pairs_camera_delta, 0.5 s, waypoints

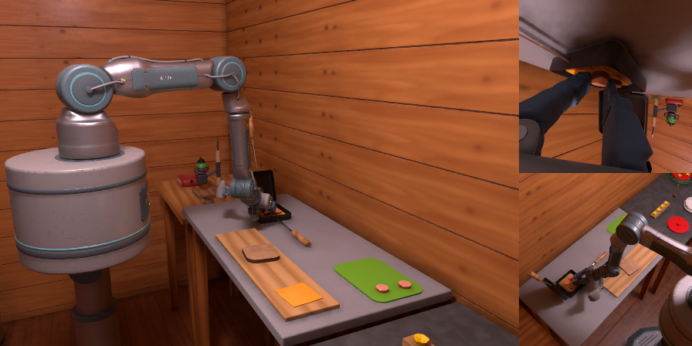R 21 138 1607, 30 35 89, -92 -14 37, 24. Base. Camera 568, 0 -97 -24

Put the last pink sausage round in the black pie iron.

position x=-1 y=+3 z=+3 rotation rx=-0.1 ry=-0.1 rz=+0.0 grip=+21 | base forward=+0 left=+0 turn_left=+0.0
